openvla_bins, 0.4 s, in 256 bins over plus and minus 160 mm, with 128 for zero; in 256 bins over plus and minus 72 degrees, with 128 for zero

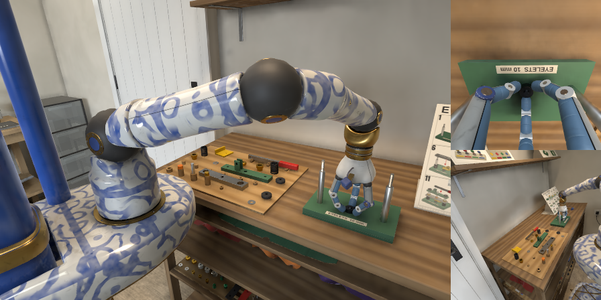R 333 152 713, 6 92 38, -39 -33 86, 23, tips 0 -18 147, 17 10 147, -17 10 147. Base. Camera 464, -6 -92 -38

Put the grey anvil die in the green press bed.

128 128 128 128 128 128 68 128 122 128 132 131 128 122 131 128 128 128 128
